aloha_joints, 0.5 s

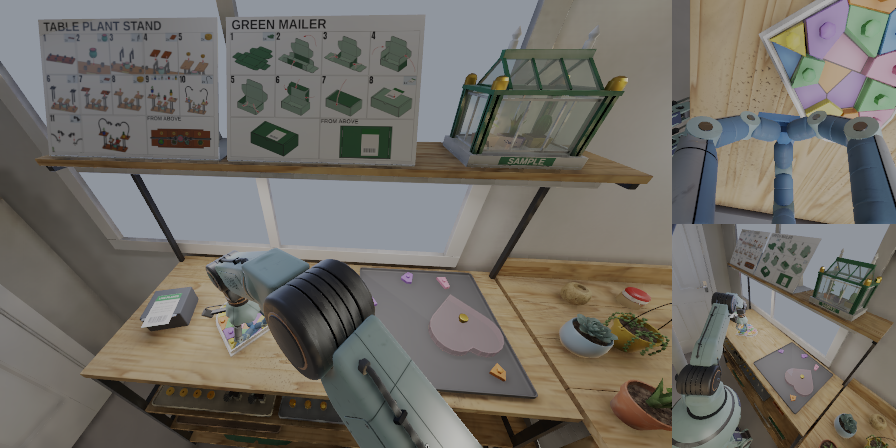R joints -50 53 67 -5 58 64, 406 486 77, 0 -2 -100, 98 -20 1, 9, tips 0 -12 132, 11 6 132, -11 6 132. Torso joints 313. Base. Camera 57 216 722, 81 5 -58, 6 -100 0
[-0.871, 0.917, 1.164, -0.090, 1.018, 1.117, 0.06, 0.000, -0.012, 0.132, 0.011, 0.006, 0.132, -0.011, 0.006, 0.132, 0.313, 0.000, 0.000, 0.000]

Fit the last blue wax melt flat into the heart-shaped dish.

[-0.928, 1.070, 0.947, -0.081, 1.078, 1.369, 0.00, 0.000, -0.008, 0.129, 0.002, 0.002, 0.127, -0.003, 0.002, 0.127, 0.313, 0.000, 0.000, 0.000]
